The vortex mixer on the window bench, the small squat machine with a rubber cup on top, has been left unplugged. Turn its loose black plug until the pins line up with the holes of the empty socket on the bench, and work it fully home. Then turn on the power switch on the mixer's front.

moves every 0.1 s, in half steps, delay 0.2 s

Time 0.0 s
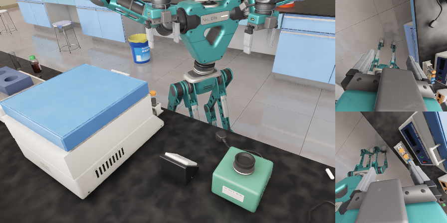C536 R492578468501600500409500458094e431536508 L580587463500600500410500457094e634544511

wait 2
R498502498500504498500
R496502498500508496500
R494504496500512494500
R494506494502518492500
R492510492504522490500e484530498
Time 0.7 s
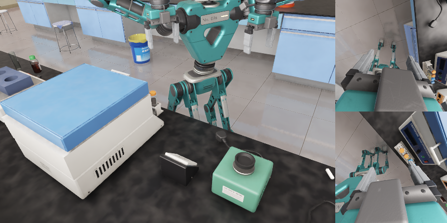C536 R491579467503600500407503463094e430537508 L580587463500600500410500457094e634544511

R492512490504526486500e480544494
R492514488504528484500e482544496
R494518486506530486500e484544494
R500522486510534484500e486548488
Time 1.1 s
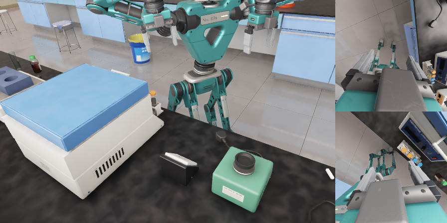C536 R489581465514599502403514482094e426546508 L580587463500600500410500457094e634544511

R504524484512534484500e486554482
R508524482512534484500e491554478
R514526482516534486500e495556470
R522528483518532488500e501554462
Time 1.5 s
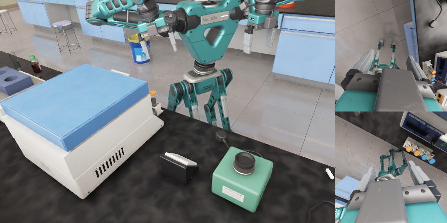C536 R490586461527596505404526509094e423557504 L580587463500600500410500457094e634544511

R530528483518530490500e507546458
R534526481518528494500e509542454
R538524483518526498500e515534448
R542522483518526502500e519526446
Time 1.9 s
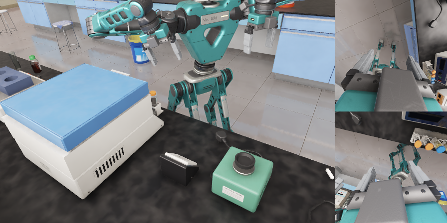C536 R497592457535593512411529535094e424568495 L580587463500600500410500457094e634544511

R544520485516526506500e525520445
R544518485514524508500e531514445
R542514487512522512500e531498449 Le502498502
R538512487510522516500e533484453 Le500500502
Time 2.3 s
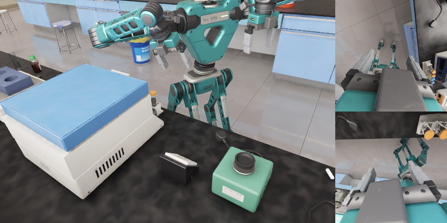C536 R506597454534592517419520555094e430573483 L580587463500600500409500457094e634544511

R538508485508526520500e539474451
R536506483503528524500e539470453
R526504485499526522500e535466465
R516504486498524520500e529466475
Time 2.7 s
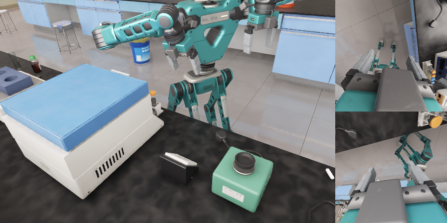C536 R514599451524596517428506569094e438568473 L580587463500600500410500457094e634544511

R512500486496522520500e527466479
R508500486496522518500e526466483
R504498486494520518500e520466488
R500496486492518516500e518468492
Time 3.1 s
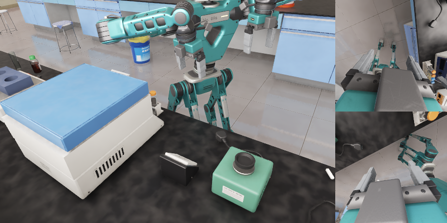C536 R517599448513598512440498580094e443563469 L580587463500600500410500457094e634544511

R500496488494516512500e514472496
R500498490494514510500e510476498
R498498492496510508500e508484498
R498498496498506504500e502492500
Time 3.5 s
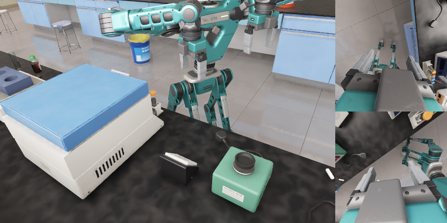C536 R517599445502600505453497588094e447554467 L580587463500600500410500457094e634544511

R500498498498502502500
hold
R500500500
hold
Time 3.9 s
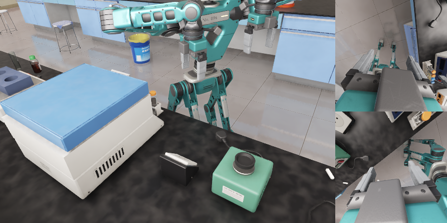C536 R517598444500600504455497589094e448553466 L580587463500600500410500457094e634544511

hold
R504506494500510500460
R510514488502522500460
R514522480502534500460
R519528472500544502461
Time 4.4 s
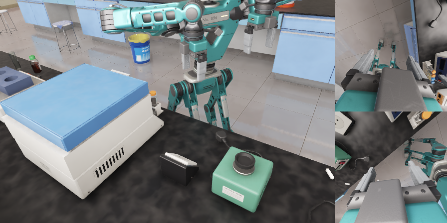C536 R518600443501600504462496593088e449553466 L580587463500600500410500457094e634544511

R523532469500552502500
R525534467502556502500e530494481
R525534467502556502500e532492481
R525534467502556502500
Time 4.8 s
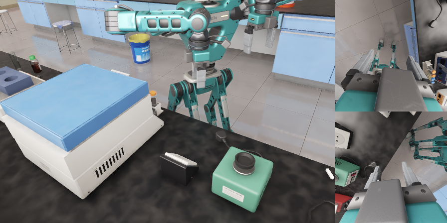C536 R523607436500600505500495600052e455553462 L580587463500600500410500457094e634544511

R525536465500556502500
R525536465500558504500
R525534467502558504500
R525534467502556502500
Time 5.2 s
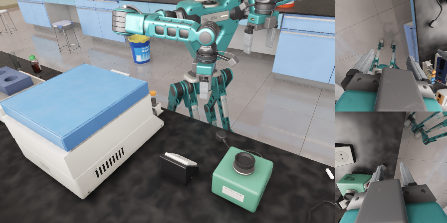C536 R528615429500600506542494590049e462553457 L580587463500600500410500457094e634544511

R525534467500556502500
R525534467500556504500e538502485
R525534467502556504500e542502485
R525534467502556504500
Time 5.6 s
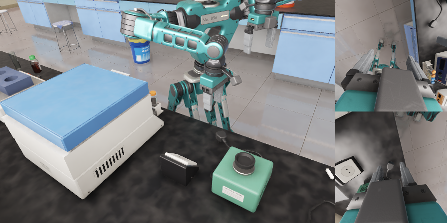C536 R534622421501600507577495564049e471554453 L580587463500600500410500457094e634544511

R523534469500554504500
R521530472500548504500
R516520480500536502500
R510512486500522500500
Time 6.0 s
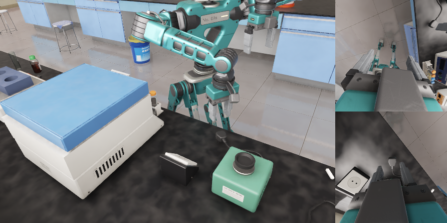C536 R539630414501600508596497528049e480557450 L580587463500600500410500457094e634544511

R504508492500512500500
R502504496500506500500
R502502498
hold
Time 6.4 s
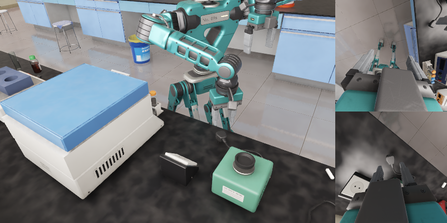C536 R540631412501600508599497516049e482558449 L580587463500600500410500457094e634544511

R500500500500500500500
hold
R500502500
R500518502496498502500
R498536504494496502500
R498552506494496500500
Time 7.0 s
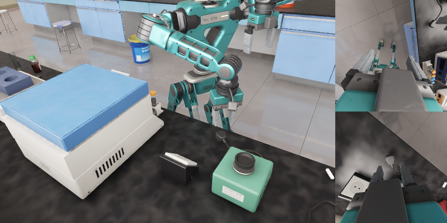C536 R541633412501600507599498516049e482558449 L580587463500600500410500457094e634544511

R498558504492496500500
R500550504
R500538502
R500532500
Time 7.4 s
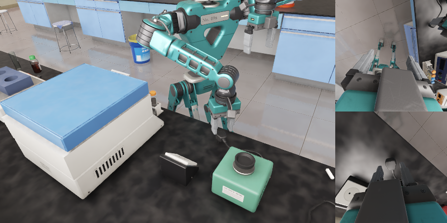C536 R540645413500600503598499519049e482563448 L580587463500600500410500457094e634544511

R500526500
R500514500
hold
R500500500
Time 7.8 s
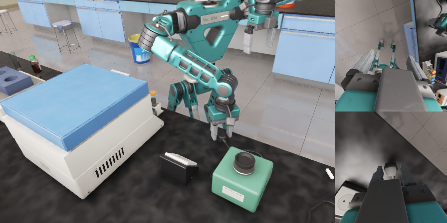C536 R540650413500600503598499519049e483565448 L580587463500600500410500457094e634544511

R500500500500500500460
R500500500500500500460
R500500500500500500460
R500500500500500500460
hold
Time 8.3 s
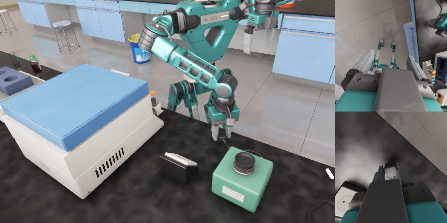C536 R540650413500600503598499519035e483565448 L580587463500600500410500457094e634544511

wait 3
R496480498498492502500e500482502
R490460494494482504500
R490454492490466508500
R488458492490452512500
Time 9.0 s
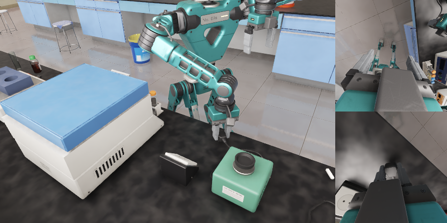C536 R540647413499600501597500524034e482562448 L580587463500600500410500457094e634544511

R484468488490446514500
R480478486488444516500
R474488483490444518500e486500504
R472492479492444518500e486506502
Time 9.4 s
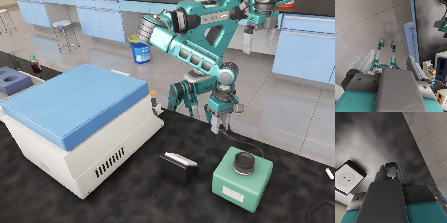C536 R536639411492599491582512556034e481558449 L580587463500600500410500457094e634544511

R471494477492446520500
R470492479491446522500
R470494479493446524500e490502502
R470494479495448524500e486508502
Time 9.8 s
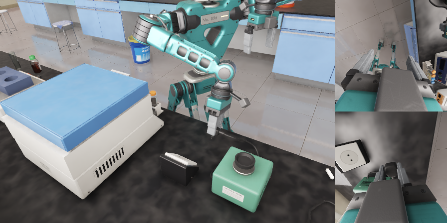C536 R531638407484597480554525581034e479558450 L580587463500600500410500457094e634544511

R470494479497448526500e488504502
R470494479499448528500e488508502
R470494479499450530500e486512502
R471494477499450532500
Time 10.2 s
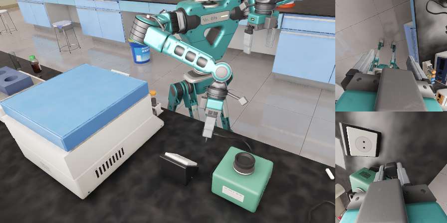C536 R524636401476591467506535593034e476559450 L580587463500600500410500457094e634544511

R470494479501450534500e492504502
R470494479501452536500e490508502
R470494479501454536500e490506502
R470494479503456536500e488512502
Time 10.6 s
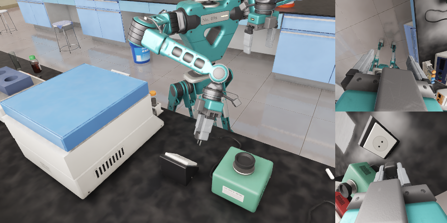C536 R517635397468584456462531587034e473561451 L580587463500600500410500457094e634544511

R470494479505456538500e494510500
R472494479505460538500e492506502
R478494485503470530500e494512500
R486498492504480520500e496510500
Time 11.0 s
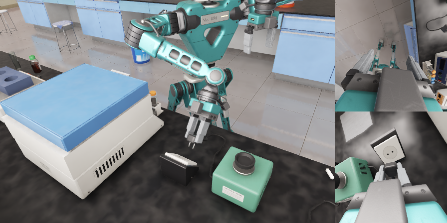C536 R511634392463577448432516572034e471562451 L580587463500600500410500457094e634544511

R492498494502488512500e498504500
R496498496500494506500
hold
R498500500500498502500
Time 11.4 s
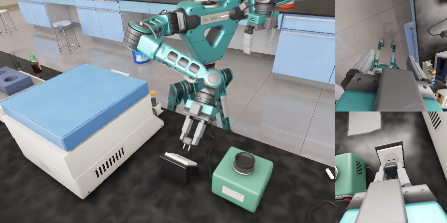C536 R508633390459571443419501559034e470564451 L580587463500600500410500457094e634544511

hold
hold
R494508494
R488518488500502500500
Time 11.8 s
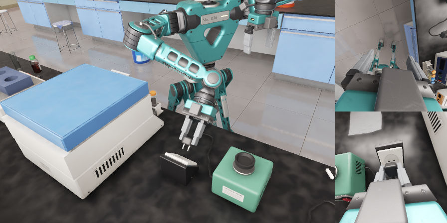C536 R507633390459570442418500558034e470564451 L580587463500600500410500457094e634544511

R486520486
R490518488
R492514490
R494512490
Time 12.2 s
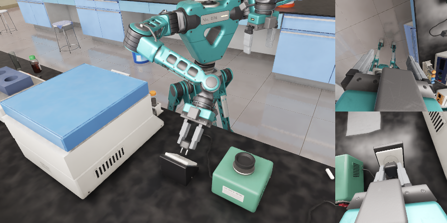C536 R505636387459571442419500558034e470566451 L580587463500600500410500457094e634544511

R494512490
R494510492
R494506496
R496504496500500500500
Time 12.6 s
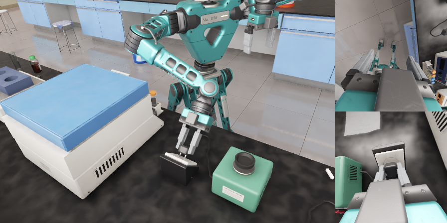C536 R504639385459571442419500558034e471567451 L580587463500600500410500457094e634544511

hold
hold
R492510492
R488516488
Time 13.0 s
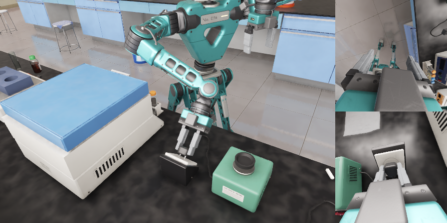C536 R504639385459571443419501559034e470567451 L580587463500600500410500457094e634544511

R488518484
R486520484
R484524480
R484526480
